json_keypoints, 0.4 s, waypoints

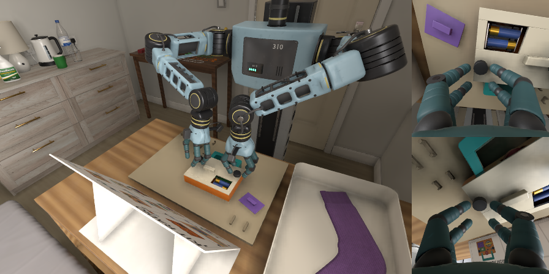R 480 -100 70, 18 -10 -98, 49 87 0, 31, tips 19 -24 131, 19 24 131, -19 23 131, -19 -23 131. L 445 52 65, -3 1 -100, 12 -99 -1, 31, tips 19 24 131, 19 -24 131, -19 -24 131, -19 23 131. Base. Camera 914 242 563, -67 -45 -59, -53 85 -4
{"right": {"points": [458.3, -88.3, 187.0, 466.9, -122.4, 69.5, 492.2, -77.9, 69.6], "thumb": [18.8, -23.6, 130.8], "index": [18.6, 23.8, 130.9], "middle": [-18.6, 23.2, 131.0], "ring": [-18.6, -23.1, 130.7]}, "left": {"points": [448.3, 51.0, 185.2, 448.0, 26.3, 65.0, 441.9, 77.3, 65.5], "thumb": [18.8, 23.5, 130.8], "index": [18.6, -24.0, 131.1], "middle": [-18.6, -23.6, 130.8], "ring": [-18.6, 23.2, 131.2]}, "base": [0.0, 0.0, 0.000]}

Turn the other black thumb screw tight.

{"right": {"points": [458.1, -89.0, 186.8, 469.3, -119.3, 69.3, 490.0, -82.0, 69.4], "thumb": [18.8, -20.1, 130.8], "index": [18.6, 19.8, 130.9], "middle": [-18.6, 19.2, 131.0], "ring": [-18.6, -20.8, 130.8]}, "left": {"points": [448.7, 52.6, 184.5, 447.9, 30.8, 64.6, 442.9, 73.1, 64.5], "thumb": [18.8, 20.0, 130.8], "index": [18.6, -19.5, 131.1], "middle": [-18.6, -20.1, 130.9], "ring": [-18.6, 18.7, 131.2]}, "base": [-0.1, 0.1, 0.000]}
